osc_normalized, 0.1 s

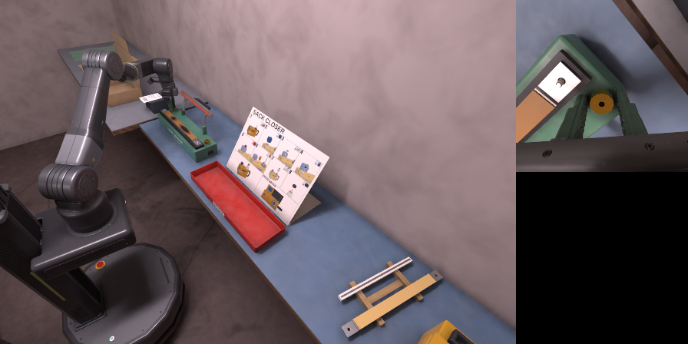R 533 522 91, 0 -1 -100, 51 86 -1, 35. Base. Camera 263 -784 787, 40 62 -68, 86 -52 4

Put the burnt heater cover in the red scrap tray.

[0.001, -0.005, 0.013, 0.009, 0.011, 0.000, 0.13, 0.000, 0.000, 0.000]
